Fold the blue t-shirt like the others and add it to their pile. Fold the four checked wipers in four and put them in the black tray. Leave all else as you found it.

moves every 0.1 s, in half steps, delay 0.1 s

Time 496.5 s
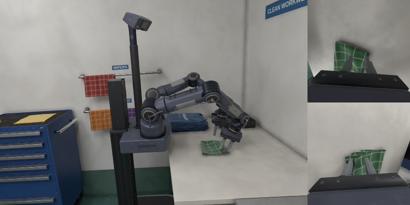C512 R598647547460591509408460498036e567548508 L600642585476597491597525501036e572549646

R506468500
R504480499
hold
hold
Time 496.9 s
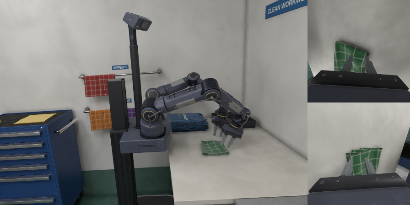C512 R600642546460591509408460498036e566546509 L600642585476597491597525501036e572549646

hold
R507500502499500490500 L507500496500504494500
R517502502499500482500 L514502492499506488503e503506495
R519506501500500475500 L516506490498508486500
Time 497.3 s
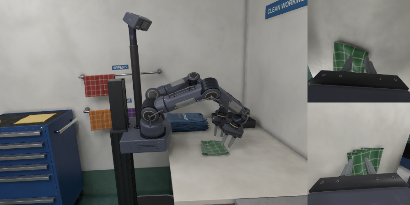C512 R601642547464593508407464498036e566545508 L602642584478597492598522499036e572549645

R517508502500498475500 L513510493498508486504
R513508501500498475500 L509510494498508486500
R511512501500500475500 L507512496501506487500
R506518500499500482500 L504518499499504490500
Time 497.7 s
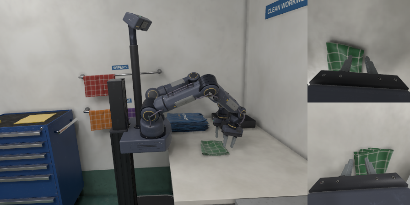C512 R605645547484598508401484497036e563539507 L605645582488599492599511493040e573549644

R502524500500500485500 L502524500500502492500
R500532500499500490500 L500534502
R496536501500502492500 L498538500
R496526501 L498524500500500498500
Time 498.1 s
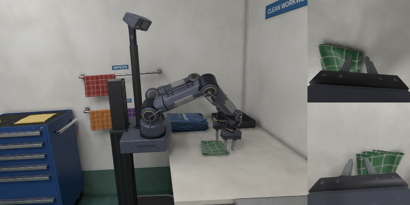C512 R606652547492599508400492498036e564541507 L605652582492599492599508492040e574552643

hold
L498498500
hold
hold
R500500500 L498502500
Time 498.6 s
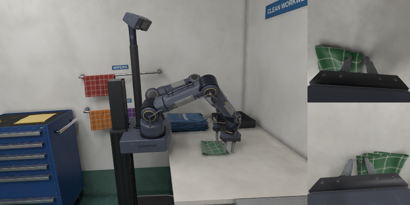C512 R606653547492599508400492498036e564541507 L605653582493599492599507492040e574552643

R498504500 L498504500
R498506500 L498504500
R498504500 L498504500
R499504502 L498504500
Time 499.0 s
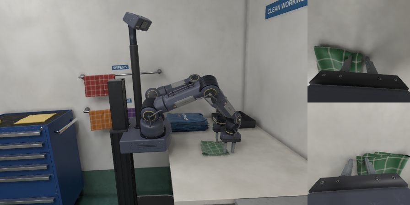C512 R606654547492599508400492498036e564542507 L605654582492599492599507492040e574553642

R497504503 L498504500
R496504501 L498504500
R496506501
L498502500
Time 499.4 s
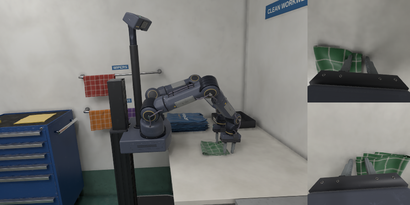C512 R606655547493599508400493498036e565542508 L605655582492599492599507492040e574553642

R496506501500500500496 L498504500500500500494
R494504501 L496504501
R492504500500500502491 L494504500500500500489
R490504501 L492504500
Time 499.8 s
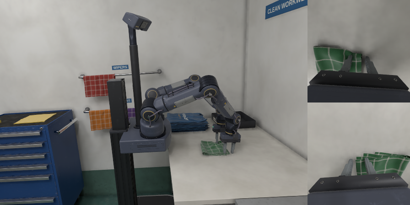C512 R606655547493599508400493498036e565542508 L605655582493599492599507492040e574553642

R488504501500500502489 L488504501500500500487
R490504501 L486502502
R492504500500500500494 L488502501499500502493
R492504500 L492504500
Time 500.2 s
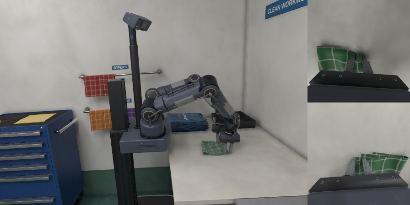C512 R604655547492599508400493498016e564542507 L603655582493599492599507493016e574553643

R492504500500500500494 L492504500500500500495
R490504501 L490504501
R492504500500500500497 L492504502500500500495
R490504501 L490502502
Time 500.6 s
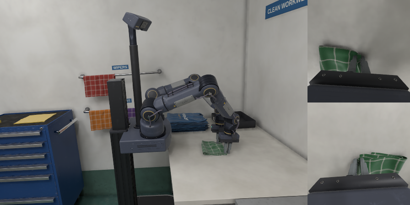C512 R603655547492599509400493498005e564541507 L602655582493599492599507493008e574552643

R491504498 L490504502
R489504499 L490504502
L490504502
R492504500
